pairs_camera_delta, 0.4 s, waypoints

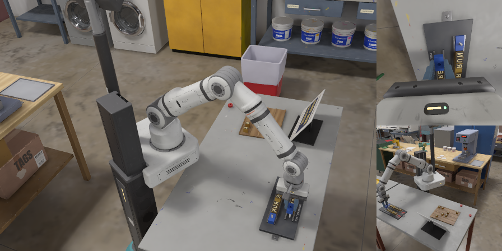R 393 310 1457, 9 79 60, -91 -18 37, 22. Base. Camera 1244, -9 -79 -61

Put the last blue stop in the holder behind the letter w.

position x=+2 y=+7 z=+6 rotation rx=+0.0 ry=+0.4 rz=+0.3 grip=-10 | base forward=+0 left=+0 turn_left=+0.0
